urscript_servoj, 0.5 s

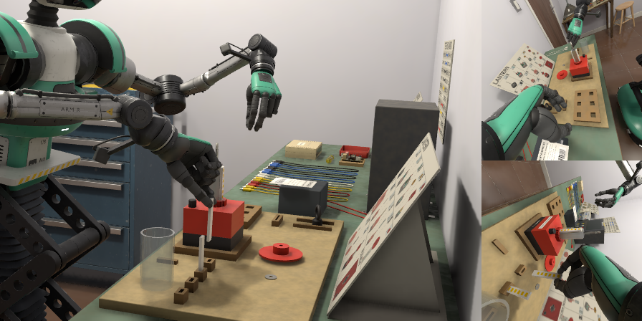R joints 75 76 -76 125 82 -35 -55, 494 -172 153, 62 -1 -79, 2 100 -1, 2, tips 15 34 124, 16 58 125, 6 44 66, -10 41 58, -21 41 53. L joints 48 59 -16 99 100 -94 -31, 466 283 236, -15 -8 -99, -46 89 -1, 32, tips 15 -23 124, 23 -70 126, 6 -71 126, -10 -40 66, -22 -40 60. Torso joints 223. Base. Camera 800 -1215 438, -23 95 -19, 97 24 4
servoj([1.3044, 1.3304, -1.3269, 2.1775, 1.4309, -0.6071, -0.9620]) # right
rq_move(250) # right
set_thumb([0.015, 0.034, 0.124]) # right
set_index([0.016, 0.058, 0.125]) # right
set_middle([0.006, 0.044, 0.066]) # right
set_ring([-0.010, 0.041, 0.058]) # right
set_little([-0.021, 0.041, 0.053]) # right
servoj([0.8380, 1.0335, -0.2855, 1.7355, 1.7454, -1.6486, -0.5471]) # left
rq_move(170) # left
set_thumb([0.015, -0.023, 0.124]) # left
set_index([0.023, -0.070, 0.126]) # left
set_middle([0.006, -0.071, 0.126]) # left
set_ring([-0.010, -0.040, 0.066]) # left
set_little([-0.022, -0.040, 0.060]) # left
set_torso([0.223])
set_base([0.000, 0.000, 0.0000])

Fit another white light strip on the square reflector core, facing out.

servoj([1.3974, 0.9657, -1.2759, 2.1490, 0.7932, -1.0483, -0.0779]) # right
rq_move(254) # right
set_thumb([0.017, 0.045, 0.121]) # right
set_index([0.018, 0.048, 0.122]) # right
set_middle([0.006, 0.044, 0.063]) # right
set_ring([-0.010, 0.042, 0.056]) # right
set_little([-0.022, 0.042, 0.051]) # right
servoj([0.8382, 1.0331, -0.2858, 1.7333, 1.7452, -1.6489, -0.5488]) # left
set_ring([-0.010, -0.041, 0.065]) # left
set_base([0.000, 0.000, 0.0001])
